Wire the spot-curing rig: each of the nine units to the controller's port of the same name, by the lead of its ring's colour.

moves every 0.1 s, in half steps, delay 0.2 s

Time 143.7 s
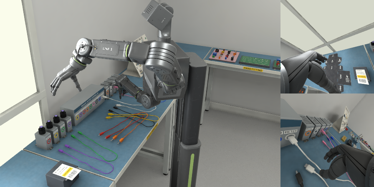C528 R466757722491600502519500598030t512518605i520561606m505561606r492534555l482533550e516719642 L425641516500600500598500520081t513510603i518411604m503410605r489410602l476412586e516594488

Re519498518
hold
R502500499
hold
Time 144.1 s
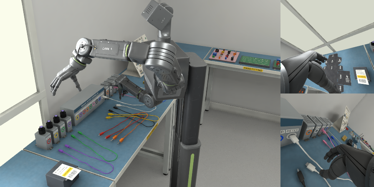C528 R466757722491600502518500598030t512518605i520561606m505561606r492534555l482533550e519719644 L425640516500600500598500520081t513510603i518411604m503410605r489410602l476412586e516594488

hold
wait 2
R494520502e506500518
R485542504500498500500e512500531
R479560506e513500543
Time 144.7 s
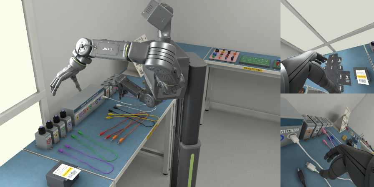C528 R466757721491600501518500598030t512518605i520561606m505561606r492534555l482533550e520719645 L425641516500600500598500520081t513510603i518411604m503410605r489410602l476412586e516594488

R479568506e511498544
R485562504e513496546
R491554502500500500500e513496543
R496546501e509496531
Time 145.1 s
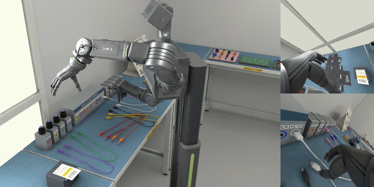C528 R463765722491600501518500598030t512518605i520561606m505561606r492534555l482533550e522719650 L425641516500600500598500520081t513510603i518411604m503410605r489410602l476412586e516594488

R500540500
R501528502
hold
hold
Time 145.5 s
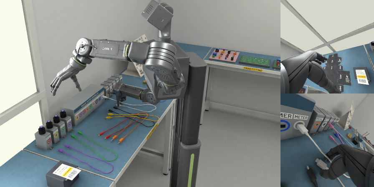C528 R462773722491600501518500598030t512518605i520561606m505561606r492534555l482533550e523718655 L425640516500600500598500520081t513510603i518411604m503410605r489410602l476412586e516594488

Rt500504500i500496500m501497500
Rt500506500i500493500m500495500
Rt500506500m500495500
Rt500505500i500493500m500495500
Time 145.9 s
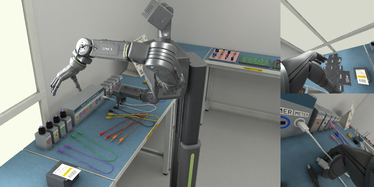C528 R462774722491600502518500598029t512519605i520560606m505560605r492534555l482533550e523718656 L425641516500600500598500520081t513510603i518411604m503410605r489410602l476412586e516594488

Rt500505500i500493500m500495500
Rt500505500i500493500m500495500
Rt500500499i500498499m500494500
Rt500500499m500494499
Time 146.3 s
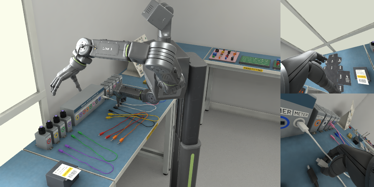C528 R462774723491600502518500598018t512525605i520552606m505558606r492534555l482533550e523718656 L425641516500600500598500520081t513510603i518411604m503410605r489410602l476412586e516594488

Rm500494499
Rm500494500
hold
Rm500494500
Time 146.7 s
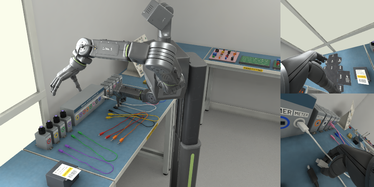C528 R462774723491600502518500598017t512524605i521551606m505555605r492534555l482533550e523718656 L425641516500600500598500520081t513510603i518411604m503410605r489410602l476412586e516594488

Rm500493499
Rm500493499
Rm500493499
Rt501505499i499497499m500496498
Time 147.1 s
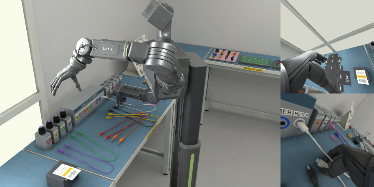C528 R462774723491600502518499598015t512524605i521551606m506552606r492534555l482533550e523718656 L425641516500600500598500520081t513510603i518411604m503410605r489410602l476412586e516594488

Rt501514497i498493498m499493497r500500498l500500498
Rt502521493i498490496m499490495
Rt502521492i498489496r500500498l500500498
Ri498488496m499489495r500500498l500500498
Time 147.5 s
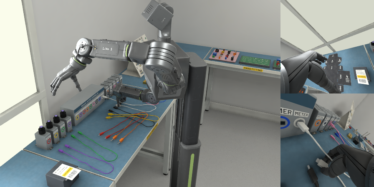C528 R462774723491600502518500598013t512525605i520550605m506551605r492534554l482533549e523718656 L425641516500600500598500520081t513510603i518411604m503410605r489410602l476412586e516594488

Rr500500498
Rr500500498l500500498
Rr500500498
hold
Rr500500498l500501498
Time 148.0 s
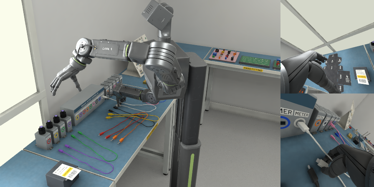C528 R461774722491600502518500598012t512526604i520550606m505551605r492534551l482533546e523718656 L425641516500600500598500520081t513510603i518411604m503410605r489410602l476412586e516594488

R502500499
R502482499r500501498l500501498
R502460499
R502436503
R505422509500502500500t503521493r499501499
R508418529500508500500
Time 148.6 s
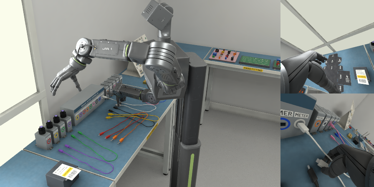C528 R461773722491600501518500598012t512526604i520550606m505550605r492535548l482535543e524718656 L425641516500600500598500520081t513510603i518411604m503410605r489410602l476412586e516594488

R514422555500514500500
R520442585500520500500
R524468610500524500500
R528488622500526500500
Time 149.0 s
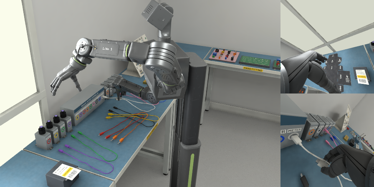C528 R462761726491600502521500598012t512526604i520550606m505550605r491536547l482535543e523718657 L425640516500600500598500520081t513510603i518411604m503410605r489410602l476412586e516594488

R528500622500528500500
R524506603500524500500
R520510578502518499500e454492535
R513508546
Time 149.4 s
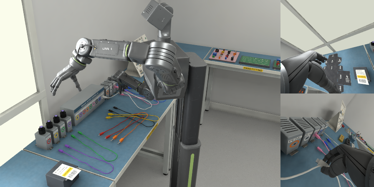C528 R466757743492600502533501594012t512525605i520550606m505550605r491536547l482535543e518717667 L425641516500600500598500520081t513510603i518411604m503410605r489410602l476412586e516594488

R508506524502506499500
hold
hold
hold
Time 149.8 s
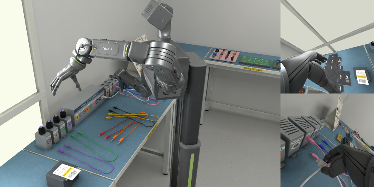C528 R468759753492600503540500591012t512525605i520550606m505550605r491536547l482535543e512716672 L425640517500600500598500520081t513510603i518411604m503410605r489410602l476412586e516594488

hold
hold
R480506513500502500500e460498501
R457512523500506500500e431492513
R434518536498508501500e411480528
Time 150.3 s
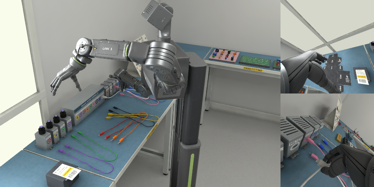C528 R468759753492600504541500591012t512525605i520550606m505550605r491536547l482535543e512716672 L425640517500600500598500520081t513510603i518411604m503410605r489410602l476412586e516594488

R422522540497508500500
R430516537
R442510530500504500500
R460502521
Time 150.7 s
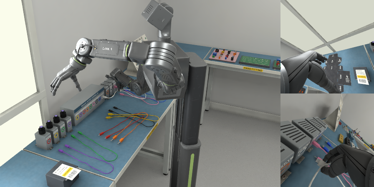C528 R460761758492600503544501590012t512525605i520550606m505550605r491536547l482535543e501713675 L425640516500600500598500520081t513510603i518411604m503410605r489410602l476412586e516594488

R473498514
R481498507
R487498503
R491498502
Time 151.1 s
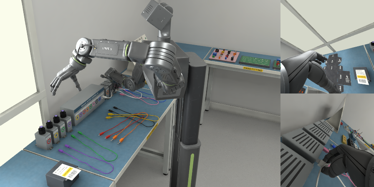C528 R452763762493600503546501589012t512525605i520550605m505550605r491536547l482535543e492709681 L425640517500600500598500520081t513510603i518411604m503410605r489410602l476412586e517594488

hold
hold
hold
Rt504527489i498486494m499486494
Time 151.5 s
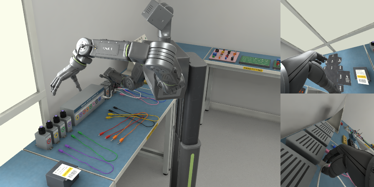C528 R451763762493600503546501589012t512526604i520550606m505550605r491536547l482535543e491708681 L426640516500600500598500520081t513510603i518411604m503410605r489410602l476412586e516594488

R496498501t507540477i496478490m499480489
R494498502t509546469i495475486m499476485
R491498502t509546468i495475486
R490498503i495474486m499476485
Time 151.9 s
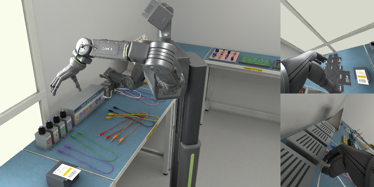C528 R450763762493600503546501589011t511526604i520549606m504549605r491536547l482535543e491708681 L425641516500600500598500520081t513510603i518411604m503410605r489410602l476412586e516594488

R488498504t509546468m498475485
R488500504
R488500504i495472485m498474484
hold
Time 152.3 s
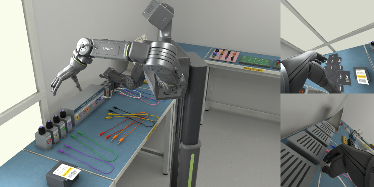C528 R450763762493600503546501589010t511527604i519549606m505550605r491536547l482535543e490708682 L426640516500600500598500520081t513510603i518411604m503410605r489410602l476412586e516594488

hold
R487502503
R486502501t510547467m498473483r500501499
R483502501
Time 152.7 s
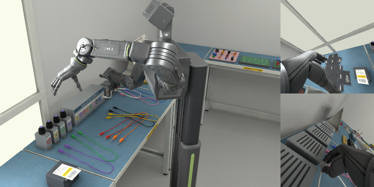C528 R450763762493600503546501589010t510527604i520549606m505550606r491536547l482535543e490708682 L426640516500600500598500520081t513510603i518411604m503410605r489410602l476412586e516594488

R478502501
R477500503
R472500504
R478502501
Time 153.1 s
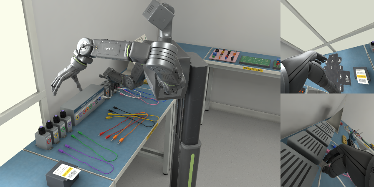C528 R449763762493600503546500589010t510527604i520549606m505550606r491536547l482535543e489708682 L426640516500600500598500520081t513510603i518411604m503410605r489410602l476412586e516594488

R478500501
hold
hold
hold
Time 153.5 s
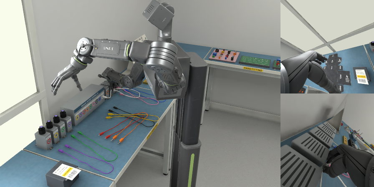C528 R448763763493600503547500589010t508527604i520549606m505550607r491536547l482535543e488707683 L426640517500600500598500520081t513510603i518411604m503410605r489410602l476412586e516594488

R486500498
R490500497
R495500496
R498500497
R502500499
R503500500
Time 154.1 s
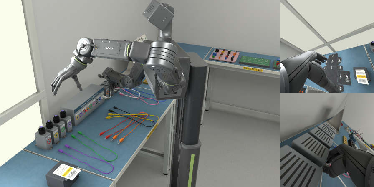C528 R448763763493600503546500589010t509528604i520550606m505550607r491536547l482535543e488707683 L426640517500600500598500520081t513510603i518411604m503410605r489410602l476412586e516594488

R506500501
hold
hold
hold
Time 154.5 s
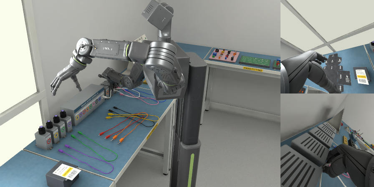C528 R448763763493600503546500589010t509527604i520549606m505550606r491536547l482535543e489707682 L425640516500600500598500521081t513510603i518411604m503410605r489410602l476412586e516594488

hold
Rt510544472i495475487m498475484r500500501
Rt506527488i498489495m499489493l501499503
Rt503502499i500505499m500505498r500499504l501498506
Rt502492500i501511499m500511499r500498504
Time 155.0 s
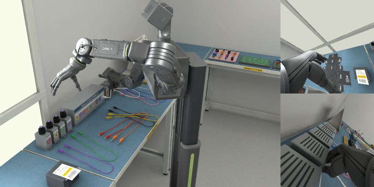C528 R448763763493600503546501589010t510526604i520549606m505550606r491536547l482535543e489707682 L425641516500600500598500521081t513510603i518411604m503410605r489410602l476412586e517594488

Rt502491500i499512499m500511499r500499503l500500503
Rt502491500r500500502l500500502
Rt501496500i499503500m500502500r500500502
Rt500499501i500499501
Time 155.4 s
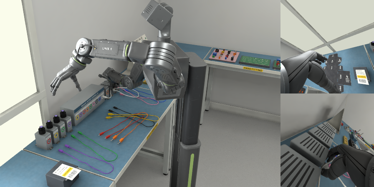C528 R448763763493600503546501589028t512519604i520560605m505560605r492535552l482533549e489707682 L425640517500600500598500520081t513510603i518411604m503410605r489410602l476412586e517594488

R509490495t500503500i500501500m500500501r500499503
R520478490t501511498i500497499m500497499r500499501l500500499
R537470482t501518496i499493499m500493498r500500498l501500498
R554466476t501514497i500494499e528532451
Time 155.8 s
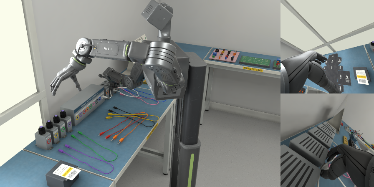C528 R449762763493600503546501589030t513519604i520562605m505562605r492534555l482533550e489707682 L425640517500600500598500520081t513510603i518411604m503410605r489410602l476412586e516594488

R571472468t500506499i500497500m500497500l501500498e522536430
R585482462501500502500t500499501r500500498l500500498e515536415
R585492462t500496502i500501501r500500498l500500498e515530421
R573498467r500500498
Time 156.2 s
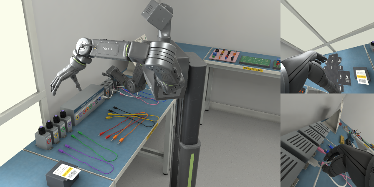C528 R457758759492600503546501589010t514533602i519555604m505556604r492534552l483533547e494712676 L425640517500600500598500520081t513510603i518411604m503410605r489410602l476412586e517594488

R553500477t500497501r500501499l500501499
R532500486m500500501l500501500
Rt500498501r500500501
R509500498r500500502l500500501
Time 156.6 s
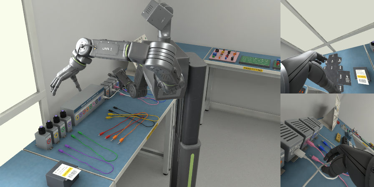C528 R467757754491600504545501589015t513529603i519556605m505555604r492535550l482533546e497716666 L425641516500600500598500520081t513510603i518411604m503410605r489410602l476412586e516594488

Rl500500502
Rr500500502
Ri500499500
hold
Rr500499501l500499501
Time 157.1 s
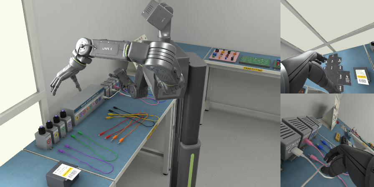C528 R468757754492600504546501589017t513527604i519556605m505555605r492535553l482534548e498716664 L425641516500600500598500520081t513510603i518411604m503410605r489410602l476412586e516594488

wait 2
R500490497504494499500
R501480494508486497500
R500468490514474495500
R500456487516466495500
R499448486518460494500
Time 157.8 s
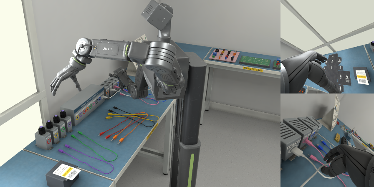C528 R468756754492600505544499590016t513527604i519556605m505555605r492534554l482533549e499717664 L425641517500600500598500520081t513510603i518411604m503410605r489410602l476412586e516594488

R501444484519456495500
R499442486520454497500
R501442484520454497500t500495500i501501500m500501500r500500502l501500501
R501440484520454500500t500491500i501505500m500505500
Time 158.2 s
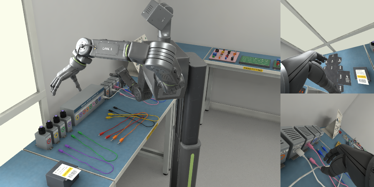C528 R468749752494599513525489596016t513527604i519556605m505555605r492534554l482533549e505718660 L425640516500600500598500520081t513510603i518411604m503410605r489410602l476412586e516594488

R501438484520456500500i500505500
R501434484518454501500
R499430483517454502500
R501428482515454503500
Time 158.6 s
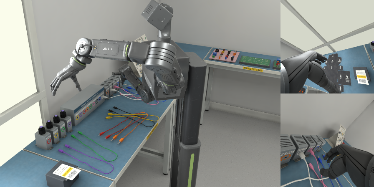C528 R468740750491597522501478598027t513520604i520559605m505559605r492534555l482533550e516719658 L425641516500600500598500520081t513510603i518411604m503410605r489410602l476412586e516594488

R501424482514452505500
R501420482514452505500
R500416480511452504500
R500410480508452504500e586458555
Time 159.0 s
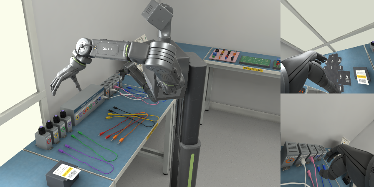C528 R467729747484595527478470593030t513518604i520561605m505560605r492534556l482533550e528717660 L425641516500600500598500520081t513510603i518411604m503410605r489410602l476412586e516594488

R500404480505452504500
R499396478502450503500
R499388478498450501500
R496382475496452498500
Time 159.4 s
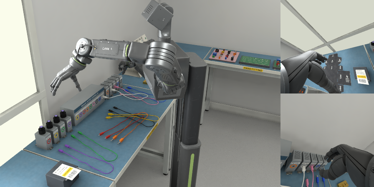C528 R467716744475593527456464582030t513518604i520561605m505560605r492534556l482533550e540712668 L425641516500600500598500520081t513510603i518411604m503410605r489410602l476412586e516594488

R496378475492454493500e548414605
R497392477491462492500e544408600
R498414481491472492500e534418583
R497446487e518446552
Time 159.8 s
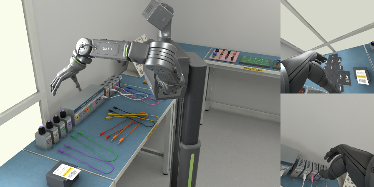C528 R466698740470593519436466569030t513518604i520561605m505560605r492534556l482533550e550701681 L425640516500600500598500520081t513510603i518411604m503410605r489410602l476412586e516594488

R500470493496492498500
hold
R502496499
hold
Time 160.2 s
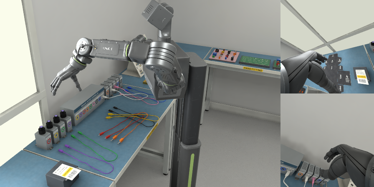C528 R465688738472595512427471562030t513518604i520561605m505560605r492534556l482533550e554691692 L425640517500600500598500520081t513510603i518411604m503410605r489410602l476412586e516594488

hold
B500497498
B499490491
B498478481
B496466471
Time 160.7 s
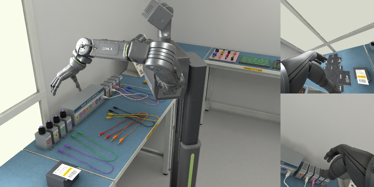C528 R466687738472595512427471561030t513518604i520561605m505560605r492534556l482533550e554691692 L425641517500600500598500520081t513510603i518411604m503410605r489410602l476412586e516594488

B495455463
B494447456
B494442451
B493439448
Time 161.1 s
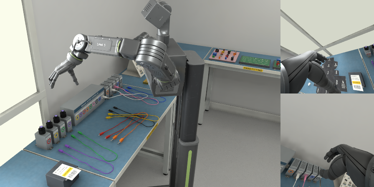C528 R475687755473595514432470567030t513518604i520561605m505560605r492534556l482533550e559691704 L418641537500600501599500513081t513510603i518411604m503410605r489410602l476412586e507594503

B492438448
B492439449
B493444452
B494450457
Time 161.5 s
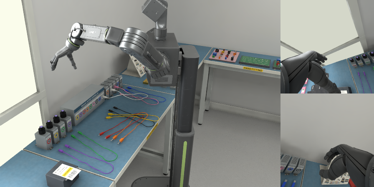C528 R496687789475595517442471576030t513518604i520561605m505560605r492534556l482533550e573691724 L409641582500600500600500498081t513510603i518411604m503410605r489410602l476412586e492594533

B495459465
B497469474
B499481484
B500492493
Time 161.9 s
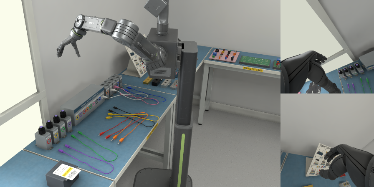C528 R519688815477595520452471583030t513518604i520561605m505560605r492534556l482533550e587691741 L407640621500600500599500486081t513510603i518411604m503410605r489410602l476412586e482594561

hold
hold
hold
hold
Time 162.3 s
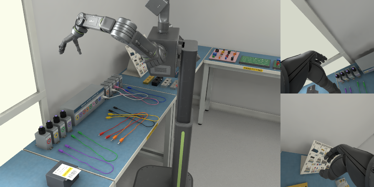C528 R525687819478595521454471584030t513518604i520561605m505560605r492534556l482533550e590691744 L406640628500600500599500483081t513510603i518411604m503410605r489410602l476412586e481595568

hold
hold
hold
hold
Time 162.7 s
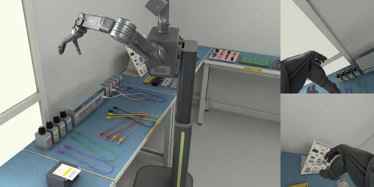C528 R525687819478595521454471584030t513518604i520561605m505560605r492534556l482533550e590691744 L406640628500600500599500483081t513510603i518411604m503410605r489410602l476412586e480594568

hold
Lr500502500
Li501500500m501500500r500521501l501508504
Li502500500r501546487l503534504
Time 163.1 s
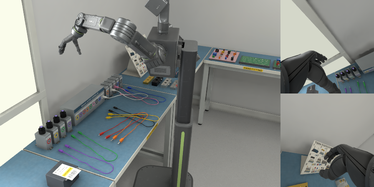C528 R525687819478595521454471584030t513518604i520561605m505560605r492534556l482533550e590691744 L406641628500600500599500483081t513510603i518411604m503410605r489410602l476412586e480594568

Lm502500500r502549465l506552486
Lr502531455l505542463
Lr501510469l502519464
Ll500502479
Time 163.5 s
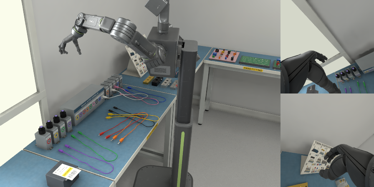C528 R525687819478595521454471584030t513518604i520561605m505560605r492534556l482533550e590691744 L406640628500600500599500483081t513510603i519411604m505410605r490457587l480449588e480594568

Lr500500496
hold
L502498496501500502500l501500499
L500496490507498502500
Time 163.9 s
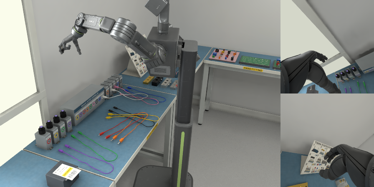C528 R525687819478595521454471584030t513518604i520561605m505560605r492534556l482533550e590691744 L406640628500600500599500483081t513511603i520411604m506410605r491466556l482468551e480594568

L498494481515498506500l500500499
L496490472523496510500e525522460
L496488462531494514500e535532448
L496486452541492517500e545544437
